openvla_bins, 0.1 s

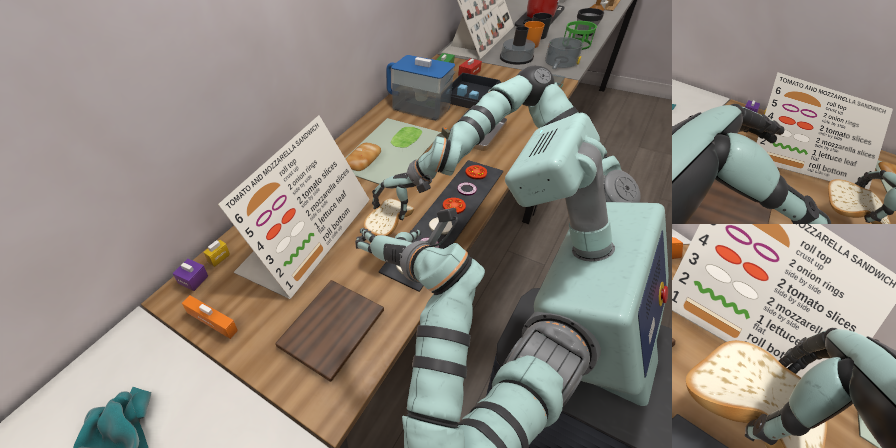R 132 -35 1093, -12 85 52, -81 -39 44, 59, tips 13 2 105, 18 73 105, 4 75 105. L 99 18 806, 17 -26 95, 98 -3 -18, 81, tips 13 10 103, 18 -89 104, 3 -89 105. Base. Camera 887, -9 -72 -69

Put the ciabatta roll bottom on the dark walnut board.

128 128 128 128 128 128 180 128 128 128 128 128 128 128 128 128 128 128 128 128 128 128 255 128 128 128 128 128 128 128 128 128 128 128 128
